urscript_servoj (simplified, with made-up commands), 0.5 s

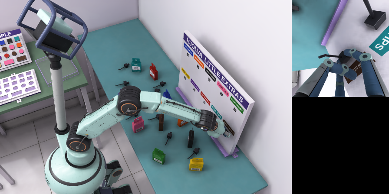R joints 28 30 75 32 38 -48, 636 -268 979, 56 -1 -83, 83 2 56, 29, tips 0 28 102, 18 8 147, -18 8 147. Torso joints 185. Base. Camera -35 -839 2231, 26 59 -76, 91 -42 -2
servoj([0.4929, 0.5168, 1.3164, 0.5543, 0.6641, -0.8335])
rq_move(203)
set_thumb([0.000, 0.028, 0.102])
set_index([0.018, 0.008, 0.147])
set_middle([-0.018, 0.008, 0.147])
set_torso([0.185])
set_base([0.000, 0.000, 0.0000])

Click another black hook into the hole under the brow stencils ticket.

servoj([0.5004, 0.5017, 1.3716, 0.6745, 0.5952, -0.9487])
rq_move(230)
set_thumb([0.000, 0.028, 0.101])
set_index([0.016, 0.010, 0.144])
set_middle([-0.015, 0.009, 0.144])
